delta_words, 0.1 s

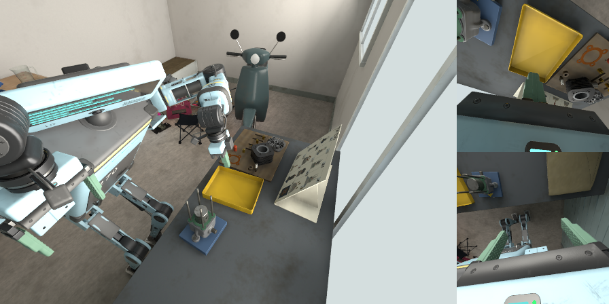R -290 359 205, 0 100 0, -33 0 -95, 110. L -3 570 560, 25 96 -10, 23 4 97, 0. Base. Camera 1484, 0 67 74, 100 0 0

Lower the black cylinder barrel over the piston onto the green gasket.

R right 0 L right 37 up 10 away 40 ccw 5 tipleft 2 B500500500
